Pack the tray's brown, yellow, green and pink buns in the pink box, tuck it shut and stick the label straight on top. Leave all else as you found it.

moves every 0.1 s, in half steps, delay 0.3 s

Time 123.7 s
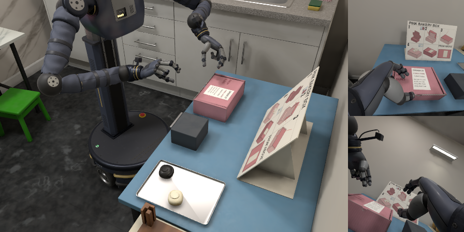C540 R496680531589542482539410481050t515514625i524579625m506580626r490540566l478539560e379666498 L539684559484575435403500523049t515485625i524422626m507421625r490459564l479461559e535660675

L507490529
L503496512
hold
hold
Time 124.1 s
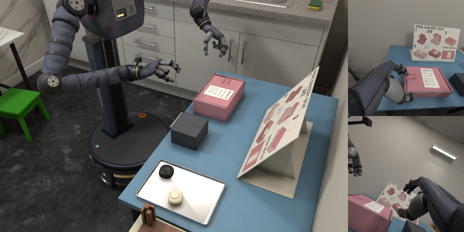C540 R496680531589542482539410481050t515514625i524579625m506580626r490540566l478539560e379666498 L542679573484575435403500523050t515486625i523421626m507421625r490460566l479461559e534647691

hold
hold
hold
hold
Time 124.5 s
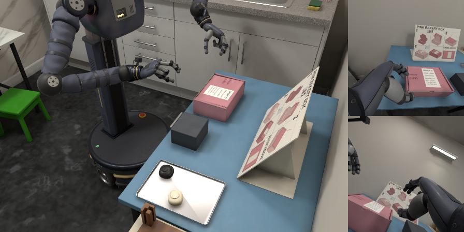C540 R496680531589542482539410481050t515514625i524579625m506580626r490540566l478539560e379666498 L542678575484575435403499523050t515486625i523421626m507421625r490460566l479461559e534645692

hold
hold
hold
hold
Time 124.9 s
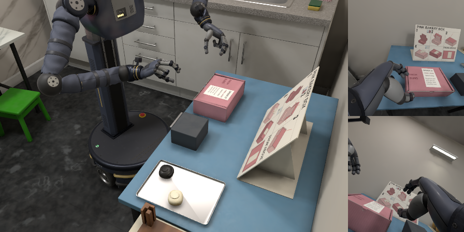C540 R496680531589542482539410481050t515514625i524579625m506580626r490540566l478539560e379666498 L542678575484575435403499523050t515486625i523421626m507421625r490460566l479461559e534645692

hold
hold
hold
hold
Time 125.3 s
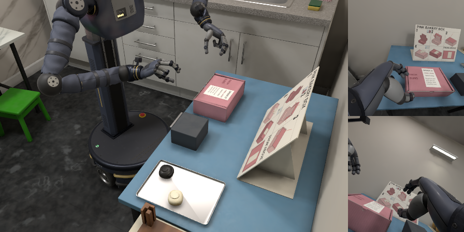C540 R496680531589542482539410481050t515514625i524579625m506580626r490540566l478539560e379666498 L542678575484575435403499523050t515486625i523421626m507421625r490460566l479461559e534645692

done
